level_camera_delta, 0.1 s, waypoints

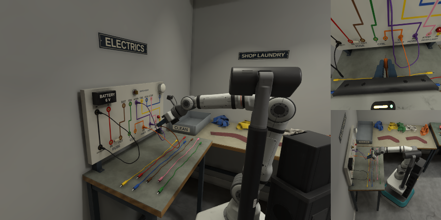R -30 297 911, -68 63 38, 49 0 87, 10. Base. Camera 492, 0 23 97, 100 0 0

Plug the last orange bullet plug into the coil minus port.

R423554540500500500490 B500500500
